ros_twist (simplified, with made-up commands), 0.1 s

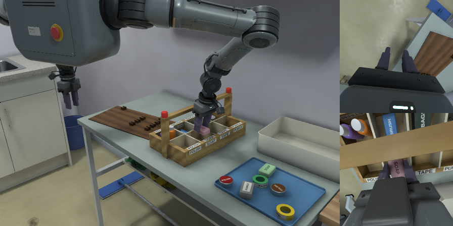R 362 -295 109, 7 20 -98, 94 -33 0, 41. L 234 310 147, -1 0 -100, 100 -2 -1, 34. Base. Camera -674 -751 666, 79 46 -40, 49 -87 -3

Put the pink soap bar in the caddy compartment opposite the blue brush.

right_twist: {linear: {x: 0.008, y: 0.021, z: -0.063}, angular: {x: 0.00, y: 0.00, z: 0.00}}
right_gripper: {position: 0.034}
left_twist: {linear: {x: 0.000, y: 0.000, z: 0.000}, angular: {x: 0.00, y: 0.00, z: 0.00}}
left_gripper: {position: 0.034}
cmd_vel: {linear: {x: 0.000, y: 0.000}, angular: {z: 0.00}}
